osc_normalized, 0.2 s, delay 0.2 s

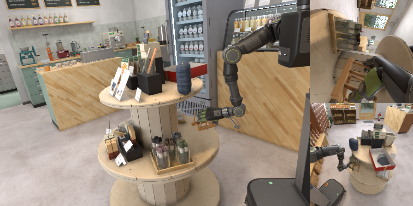R 440 -219 667, 45 -71 -54, 89 39 24, 79, tips 16 -1 112, 25 98 110, 6 92 114, -12 93 112, -28 92 94. Camera 531 967 1230, 16 -93 -34, -98 -13 -12

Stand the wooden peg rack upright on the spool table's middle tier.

[0.027, -0.226, -0.098, 0.002, -0.001, 0.015, -0.54, 0.000, 0.000, 0.000, 0.000, 0.000, 0.000, 0.000, 0.000, 0.000, 0.000, 0.000, 0.000, 0.000, 0.000, 0.000]
